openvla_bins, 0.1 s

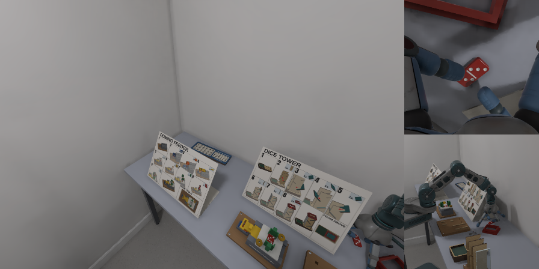R 682 466 668, 0 81 58, -91 -24 34, 30, tips 0 -25 127, 124 0 138, 0 25 127, -124 0 138. Base. Camera 772, 0 -81 -58

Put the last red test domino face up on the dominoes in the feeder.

128 130 130 128 128 128 49 128 128 128 128 128 128 128 128 128 128 128 128 128 128 128
